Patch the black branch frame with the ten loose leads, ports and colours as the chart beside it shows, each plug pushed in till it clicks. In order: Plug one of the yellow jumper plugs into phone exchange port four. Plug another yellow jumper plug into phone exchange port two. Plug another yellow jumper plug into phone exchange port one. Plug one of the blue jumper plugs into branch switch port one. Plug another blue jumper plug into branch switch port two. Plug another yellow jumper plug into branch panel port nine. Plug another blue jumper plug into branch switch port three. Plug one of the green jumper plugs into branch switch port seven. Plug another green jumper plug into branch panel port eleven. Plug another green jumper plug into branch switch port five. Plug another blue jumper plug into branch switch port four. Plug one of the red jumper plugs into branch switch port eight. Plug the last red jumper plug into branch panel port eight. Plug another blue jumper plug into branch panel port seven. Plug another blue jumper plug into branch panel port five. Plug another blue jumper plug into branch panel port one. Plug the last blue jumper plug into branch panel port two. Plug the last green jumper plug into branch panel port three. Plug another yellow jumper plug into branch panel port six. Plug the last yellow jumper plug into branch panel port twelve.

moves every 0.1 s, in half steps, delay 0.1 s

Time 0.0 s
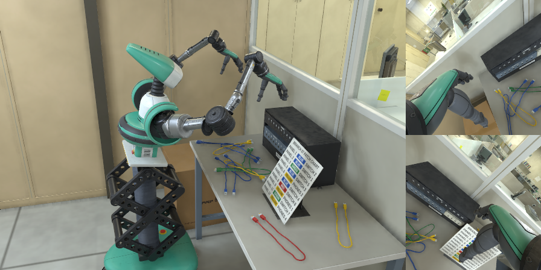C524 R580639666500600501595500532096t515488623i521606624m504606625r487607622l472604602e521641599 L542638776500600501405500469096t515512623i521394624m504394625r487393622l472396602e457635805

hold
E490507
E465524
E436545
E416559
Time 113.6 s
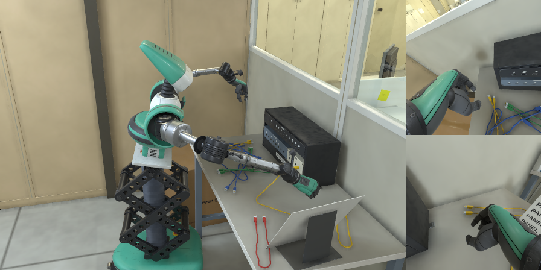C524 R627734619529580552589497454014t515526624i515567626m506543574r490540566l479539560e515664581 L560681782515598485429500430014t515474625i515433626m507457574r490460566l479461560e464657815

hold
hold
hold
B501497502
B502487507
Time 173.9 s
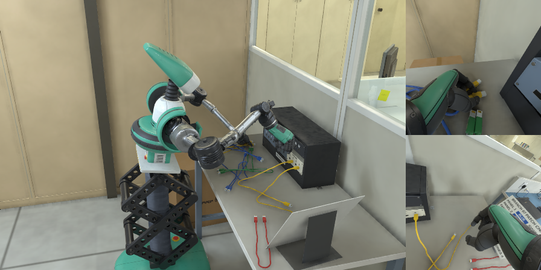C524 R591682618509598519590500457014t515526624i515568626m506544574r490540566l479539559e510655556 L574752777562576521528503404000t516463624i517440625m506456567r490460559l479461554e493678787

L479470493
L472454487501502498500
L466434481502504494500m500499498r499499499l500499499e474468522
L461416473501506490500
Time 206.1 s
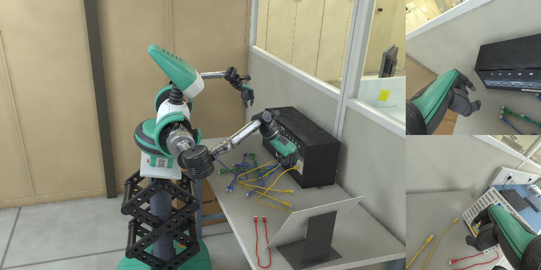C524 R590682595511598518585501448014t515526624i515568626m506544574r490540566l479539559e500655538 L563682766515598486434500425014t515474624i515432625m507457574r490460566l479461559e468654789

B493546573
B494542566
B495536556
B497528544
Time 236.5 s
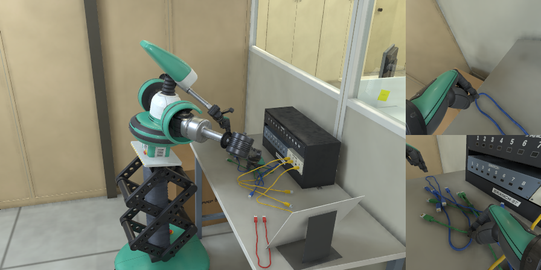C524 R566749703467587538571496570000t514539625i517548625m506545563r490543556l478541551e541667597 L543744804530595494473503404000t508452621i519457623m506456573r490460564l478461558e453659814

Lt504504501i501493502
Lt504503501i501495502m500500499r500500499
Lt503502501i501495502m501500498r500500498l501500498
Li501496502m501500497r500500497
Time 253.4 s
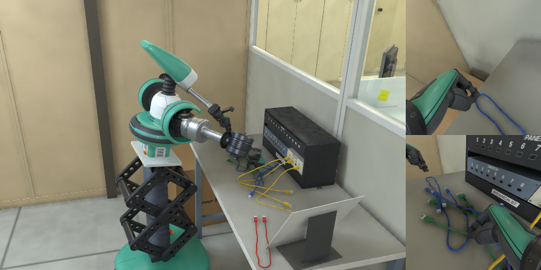C524 R566747703467587538571497570000t514539625i517549625m506545564r490543557l478541551e541667597 L543742804530595494473503404000t510456621i522451625m506456569r490459561l479460555e452659814

R519416493496512498500t501488500i498518501m500498508r500499504l500498505 L503460473498520495500t502517501i498482502m500500505r499500503l500501503
R529400489495520498500t500490500i498514499m500500506r500500503l500499503 L506466457495532491500t502509501i498488500e463510505
R542386484493528497500i499506499m500501502r500500502l500500502 L509478441493544486500i498491499l500500501e460512506
R548380480492532494500m500501501r500500502 L512490431491552485500t501500501i498495498r500501501e465514504
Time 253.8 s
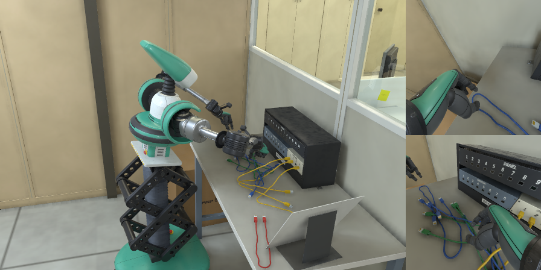C524 R571729701472588538578497562013t515527624i515567626m507543574r490541562l478539557e537663592 L544734797533593487457502410014t512475623i520434629m506456574r490459564l479461559e447658815

R551378475491534496500r500500502 L515496423490556484500t501500500i498499497e472518503
R553372471491534496500r500500502l501500501 L517494422488558483500t501499500i498501498r500501501e479516502
R549378465488536497500r500500502 L514498421487558485500t502499500i498501499e491512500
R546382457488538497500r500500502 L516498421485558489500e502510501
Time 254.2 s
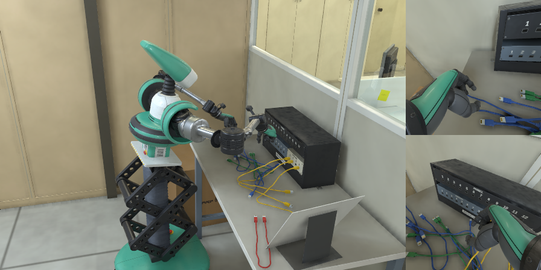C524 R582703695485591538591498541014t515526624i515567625m507544574r490540564l479539559e533658588 L547733780534588466425503433015t513474623i517432626m506456574r490460566l478461559e441661815

R543396445487540499500 L517496422483560490500t501500501e521500498
R537422429485544500500 L518500420482558492500t501500501i499500500e546480495
R530450408485548500500 L519502423482552492500e571452488
R523472394482552501500 L519506429485544493500
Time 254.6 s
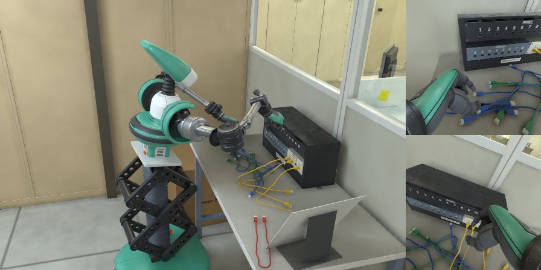C524 R590684682497595532599499512014t515526624i515567625m507544574r490540566l479539559e531653587 L550733763520581445405502469015t515474624i516432626m506456574r490460566l478461559e446661815

R515492393483550503500 L514516445491530496500
R508494405486544502500 L513518457495518496500
R501500430488532501500 L504522471496510498500
R498500455490520502500 L502516486
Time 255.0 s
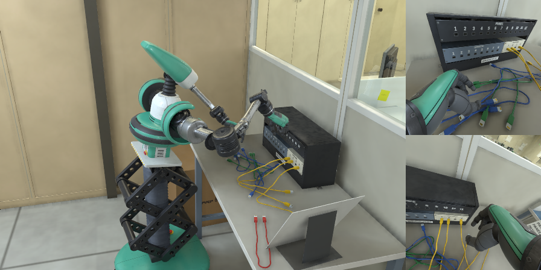C524 R593682661505597523598500479014t515526624i515567625m507544574r490540566l479539559e526656582 L553736751511577437401504488015t515474624i515432626m506456574r490460566l478461559e461652811

R499500478495510502500 L501508494
hold
L500500500
hold
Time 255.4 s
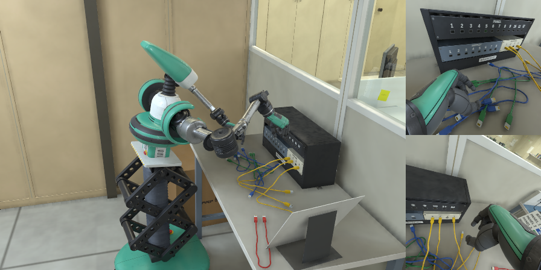C524 R593682657506598520596500472014t515526624i515567625m507544574r490540566l479539559e524657581 L553738750510576436401504489015t515474624i515432626m506456574r490460566l478461559e462655811

hold
hold
hold
L499498502
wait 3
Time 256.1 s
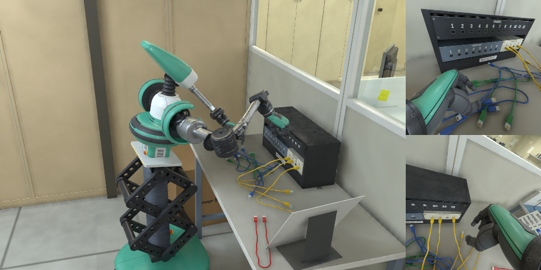C524 R593682657506598520596500473014t515526624i515567625m507544574r490540566l479539559e525657581 L553737750510576436401504489015t515474624i515432626m506456574r490460566l478461559e462655811

L500508491497502501500t500498500i500503500
L498516479496506500500t500493499i500508498m500500499
L498526466491512500500t500498500i500503500m500500499
L498532460489514500500t500496499i500505499
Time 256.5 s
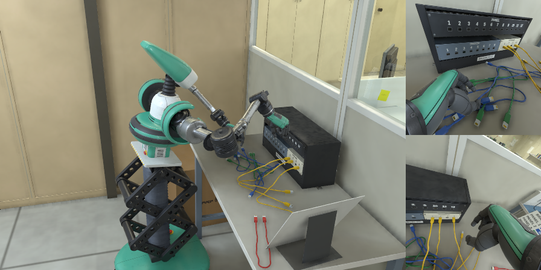C524 R593682657506598520596500473014t515526624i515567625m507544574r490540566l479539559e525657581 L552740748508575434400504492009t515470624i516437625m506456574r490460566l478461559e464655810

L499536462491512500500t501489497i501511497m500500498r500499498l501500498
L498536471494508499500t500497500i500503500m500500501r501500500l501500500
L499528482i500501501r500500501
L500520491t499502502i499498502l500500501
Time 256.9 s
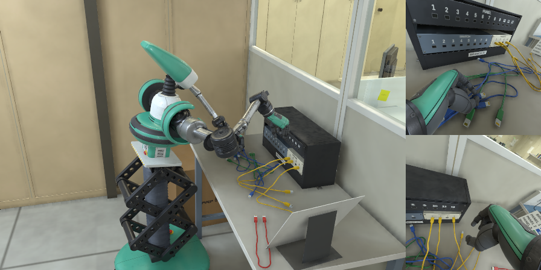C524 R593682657506598520596500473014t515526624i515567625m507544574r490540566l479539559e525657581 L552747740503571429400503499000t515464623i516443624m506457573r490460565l479461559e472659807

Lt500499501i500503501
Lt500496500i500505500
L500502500t500495500i501506500
L500504500t500495500i501506499
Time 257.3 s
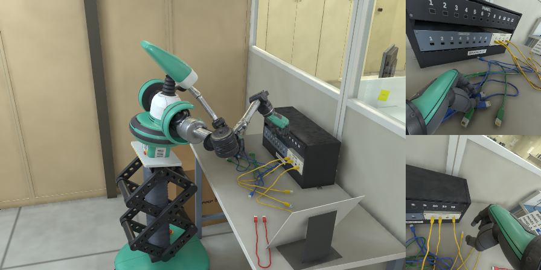C524 R593682657506598520596500473014t515526624i515567625m507544574r490540566l479539559e525657581 L552749740503571429400503499000t515464624i516444626m506456574r490460566l479461560e472662807

L500504500t500496500
L500504500t500496499i501507498
Lt501488495i502516494m500500497r500500497l500500498
Lt501487495i503517494l501500497
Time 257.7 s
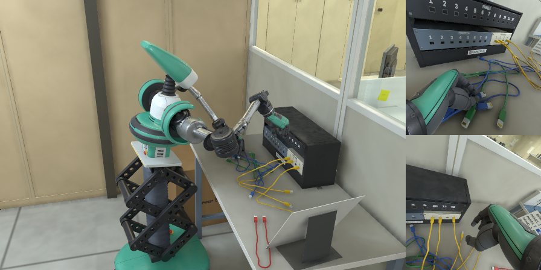C524 R593682657506598520596500473014t515526624i515567625m507544574r490540566l479539559e525657581 L552749740503571429400503499000t515461625i516445626m506456574r490460566l479461559e472662807

Lt501490496i503514495m500500497r500500497
Lm500500497r500500497l501499497
Lm500500497r500500497
Lt500491497m500500497l500500498
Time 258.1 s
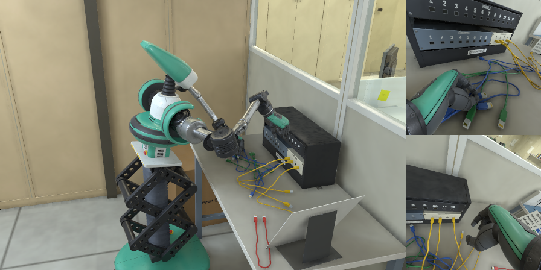C524 R593682657506598520596500473014t515526624i515567625m507544574r490540566l479539559e525657581 L552749740503571429400503499000t516461624i518446626m506456570r490460562l479460556e472662807

Lm500500497r500499497l500500498
hold
Lm500500497r500499497l500499498
hold
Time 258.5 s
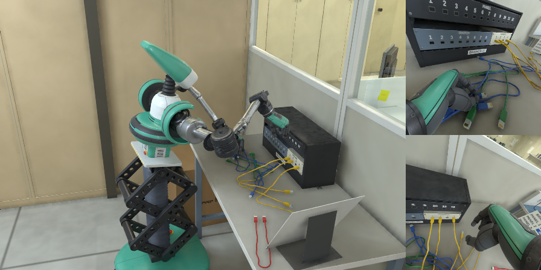C524 R593682657506598520596500473014t515526624i515567625m507544574r490540566l479539559e525657581 L552749740503571429400503499000t516461624i518446626m506456567r490459559l479460553e472662807

Lt501491497m500500497r500499498l500499498
Lt500493498i500509497m500500499
L499496502t500498499i500503499m500500501r500500501l500500501
L499492506t500501500i500499500
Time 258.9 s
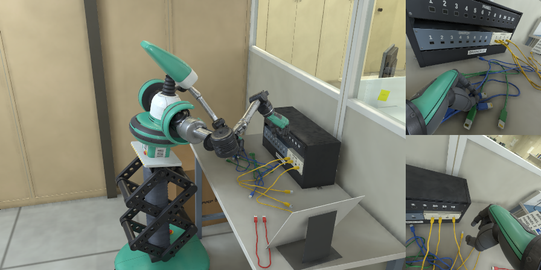C524 R593682657506598520596500473014t515526624i515567625m507544574r490540566l479539559e525657581 L552749740503571429400503499000t516461624i518446626m506456564r490458557l478459551e472662807

L498486514t500502500i501499500
L497480521t500502500i500498500
L498474523t500502500i500497500
L500476520t500507500i499491499m500500504r500500502l501501502e496474498
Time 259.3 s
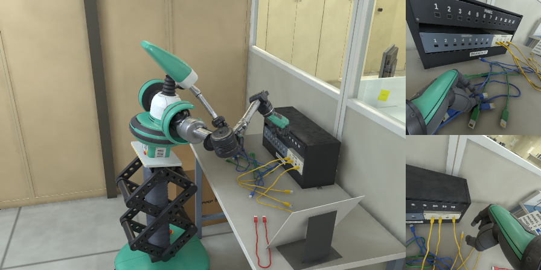C524 R593682657506598520596500473014t515526624i515567625m507544574r490540566l479539559e525657581 L552746743503571429400504499000t516463624i518445626m506456565r490459558l478459553e472659807

L500486511t500510500i498489499m500500506l501501504e496486500
Lt500508500m500500506r500502504l500500503e497496501
R500502500 Lt499504500i498496500m500500505r500502504l500500503
Lm500500502
